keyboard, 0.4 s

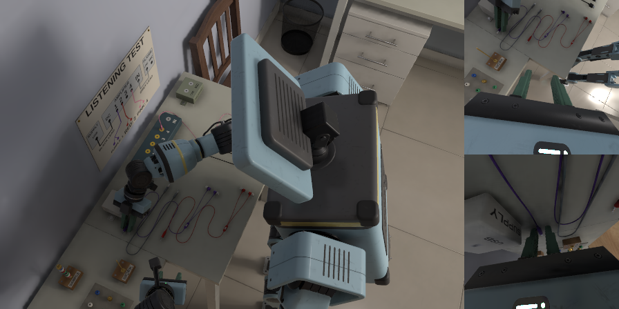R -315 1384 538, -26 82 -51, 89 0 -45, 16. L -140 1203 322, 4 81 58, 100 0 -7, 40. Base. Camera 1400, 2 86 51, 100 -2 0

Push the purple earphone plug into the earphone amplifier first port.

R> f1 w1 x16
